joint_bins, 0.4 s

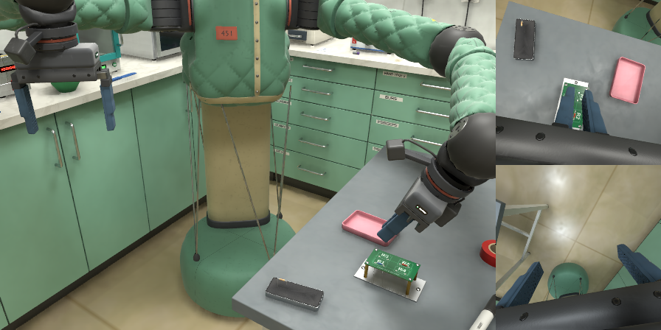R joints 100 49 -89 90 -84 98 -138, 853 -331 268, 0 0 -100, 0 -100 0, 110. L joints 85 27 -86 57 114 -96 -100, 961 171 100, -35 -36 -87, -76 65 3, 13. Torso joints 614. Camera 1518 -114 518, -89 9 -45, 10 100 -1

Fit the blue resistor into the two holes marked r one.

128 128 128 127 128 128 128 255 136 127 128 123 132 121 128 30 127
